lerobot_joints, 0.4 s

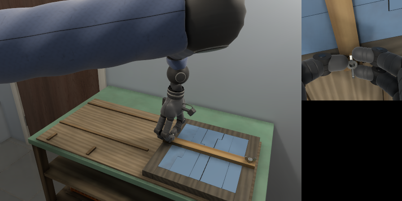R joints 106 44 -124 100 -66 10 -40, 763 -326 57, -5 3 -100, -100 -8 4, 6, tips 0 -17 159, 15 10 159, -15 15 161. Torso joints 640. Base. Camera 133 -842 648, 63 62 -47, 71 -70 1
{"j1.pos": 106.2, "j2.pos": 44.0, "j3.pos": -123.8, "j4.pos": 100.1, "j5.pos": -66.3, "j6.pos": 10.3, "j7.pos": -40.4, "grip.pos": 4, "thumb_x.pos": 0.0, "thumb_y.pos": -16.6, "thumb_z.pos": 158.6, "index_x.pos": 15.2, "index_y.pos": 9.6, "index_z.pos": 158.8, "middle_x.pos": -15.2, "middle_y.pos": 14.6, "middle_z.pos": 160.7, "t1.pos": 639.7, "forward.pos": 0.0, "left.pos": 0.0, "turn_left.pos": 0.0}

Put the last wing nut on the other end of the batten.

{"j1.pos": 104.5, "j2.pos": 45.8, "j3.pos": -120.8, "j4.pos": 100.7, "j5.pos": -67.1, "j6.pos": 8.9, "j7.pos": -15.2, "grip.pos": 3, "thumb_x.pos": 0.0, "thumb_y.pos": -16.6, "thumb_z.pos": 158.1, "index_x.pos": 15.2, "index_y.pos": 9.3, "index_z.pos": 158.6, "middle_x.pos": -15.2, "middle_y.pos": 14.1, "middle_z.pos": 160.1, "t1.pos": 640.1, "forward.pos": 0.0, "left.pos": 0.0, "turn_left.pos": 0.0}
